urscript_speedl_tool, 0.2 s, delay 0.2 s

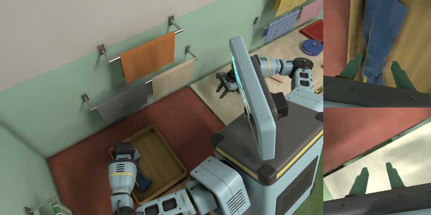R 316 1110 833, -32 94 -11, -30 1 95, 40. L -193 1156 409, 0 100 -1, 84 0 54, 66. Base. Camera 1220, -3 83 55, 100 3 0

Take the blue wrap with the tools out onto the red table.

speedl(in_tool([0.000, 0.000, 0.000, 0.00, 0.00, 0.00]), a=5) # right
rq_move(162) # right
speedl(in_tool([-0.002, -0.001, 0.009, 0.00, 0.00, 0.00]), a=5) # left
rq_move(101) # left
set_base([0.000, 0.000, 0.00])
